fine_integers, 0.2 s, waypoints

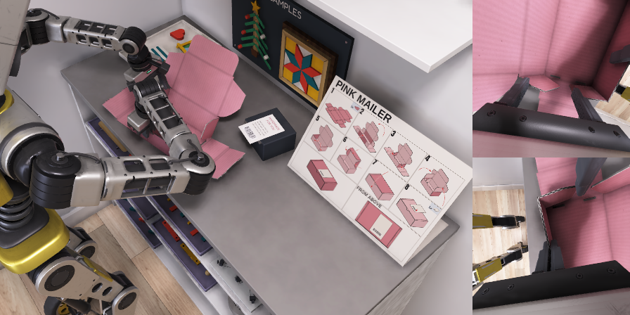R 393 14 52, 2 27 -96, 100 9 4, 3. L 493 105 81, 11 -6 -99, -99 -9 -11, 84. Base. Camera -92 -868 1090, 45 46 -77, 71 -70 -1
39295,1406,5197,-19870,-21842,-3157,270,49266,10544,8061,-22882,21016,-1960,8388,0,0,0

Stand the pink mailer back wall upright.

39286,1377,4019,-19891,-21787,-2966,0,46899,10226,7504,-23697,21824,-447,8227,-10,-3,-1
